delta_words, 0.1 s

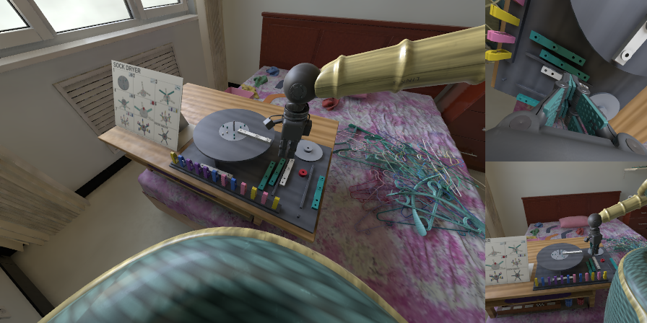R 150 402 382, 4 100 -2, 27 0 96, 0. Camera 523, 0 76 65, 100 0 0

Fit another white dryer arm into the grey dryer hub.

R right 29 down 29 near 27 ccw 3 tipleft 2
